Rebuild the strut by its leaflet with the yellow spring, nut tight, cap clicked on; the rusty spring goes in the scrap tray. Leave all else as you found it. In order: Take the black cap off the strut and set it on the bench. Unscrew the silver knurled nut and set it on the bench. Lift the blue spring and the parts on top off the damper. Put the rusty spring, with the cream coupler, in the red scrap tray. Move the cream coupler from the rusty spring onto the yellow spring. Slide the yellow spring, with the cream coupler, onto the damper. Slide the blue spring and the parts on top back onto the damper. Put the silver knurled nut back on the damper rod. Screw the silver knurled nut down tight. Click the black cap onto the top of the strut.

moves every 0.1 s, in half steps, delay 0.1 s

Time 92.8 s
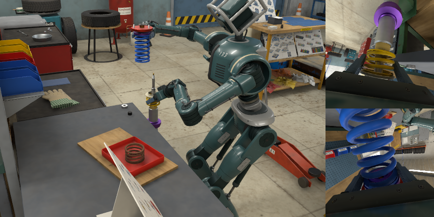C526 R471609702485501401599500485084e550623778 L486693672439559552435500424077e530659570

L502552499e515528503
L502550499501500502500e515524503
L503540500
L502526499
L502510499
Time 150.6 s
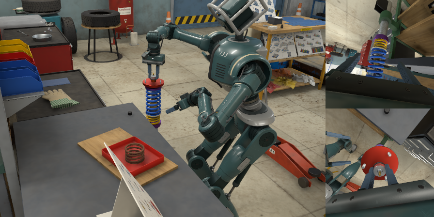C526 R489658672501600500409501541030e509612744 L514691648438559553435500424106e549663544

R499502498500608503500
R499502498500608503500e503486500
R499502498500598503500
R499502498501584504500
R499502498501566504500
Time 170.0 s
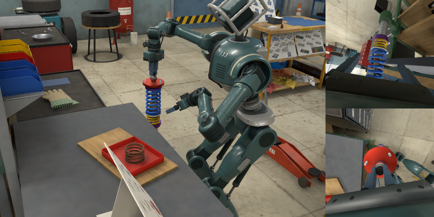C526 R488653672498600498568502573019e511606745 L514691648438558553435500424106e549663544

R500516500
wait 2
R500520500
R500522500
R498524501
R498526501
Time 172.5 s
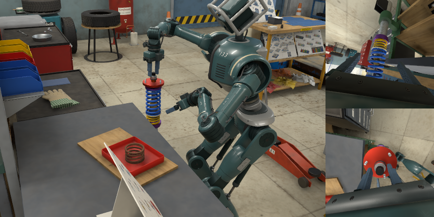C526 R488654672498600499568502573044e511606744 L514691648438559553435500424106e549663544

hold
R500494500
R498478501
R500456503
R505428506
R516414513
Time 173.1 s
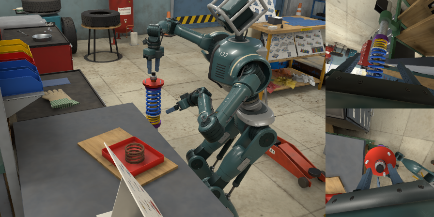C526 R488648673499600499568502573044e511604744 L514691648438559553435500424106e549663544

R537420529
R550438541
R552456543
R542472535
R529484522
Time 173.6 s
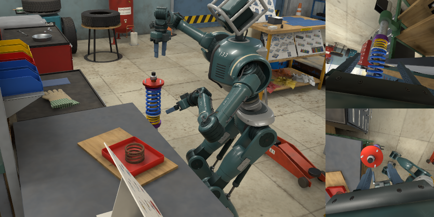C526 R498629681498600498568503573044e518598750 L514691648438559553435500424106e549663544

R516492513
R507498505
hold
hold
R500500500
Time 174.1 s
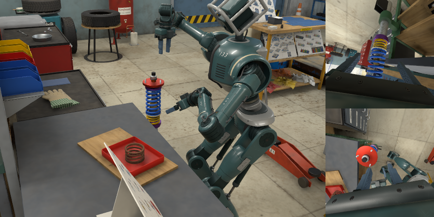C526 R502627684498600498568502573044e520598753 L514691648438559553435500424106e549663544

hold
hold
hold
hold
hold
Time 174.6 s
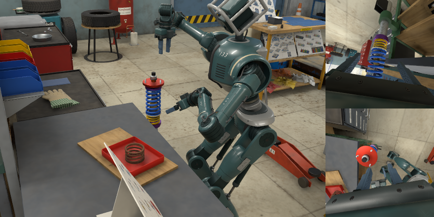C526 R502627684498600498568502573044e520598753 L514691648438559553435500424106e549663544

hold
hold
hold
hold
hold
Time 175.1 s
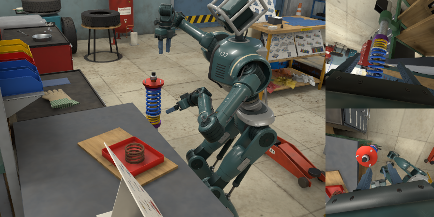C526 R502627684498600498568502573044e520598753 L514691648438559553435500424106e549663544

done
